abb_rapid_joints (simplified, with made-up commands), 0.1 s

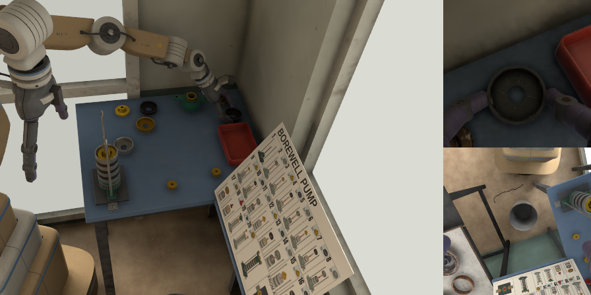R joints 169 -16 -143 66 -51 95 79, 339 -66 443, 0 0 -100, 0 100 0, 126, tips 0 -74 146, 0 74 147. L joints 83 35 -129 25 -16 25 -155, 646 532 15, 62 0 -79, 0 -100 0, 51, tips 0 34 146, 0 -34 146. Torso joints 419. Base. Camera 649 -576 1080, -1 67 -75, 98 14 11
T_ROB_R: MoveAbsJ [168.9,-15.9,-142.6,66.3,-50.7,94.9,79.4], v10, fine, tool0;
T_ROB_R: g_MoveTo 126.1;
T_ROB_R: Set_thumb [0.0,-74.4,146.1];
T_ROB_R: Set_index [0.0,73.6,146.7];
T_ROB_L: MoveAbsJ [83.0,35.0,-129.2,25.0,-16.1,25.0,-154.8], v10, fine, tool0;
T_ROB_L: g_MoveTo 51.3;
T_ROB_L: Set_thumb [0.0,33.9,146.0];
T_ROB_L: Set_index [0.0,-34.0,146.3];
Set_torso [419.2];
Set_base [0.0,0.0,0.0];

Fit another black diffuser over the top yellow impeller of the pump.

T_ROB_R: MoveAbsJ [169.0,-15.9,-142.6,66.3,-50.8,94.9,79.4], v10, fine, tool0;
T_ROB_L: MoveAbsJ [85.7,36.8,-129.2,29.1,-17.5,23.3,-155.6], v200, fine, tool0;
T_ROB_L: g_MoveTo 36.7;
T_ROB_L: Set_thumb [0.0,23.4,144.1];
T_ROB_L: Set_index [0.0,-18.2,143.3];
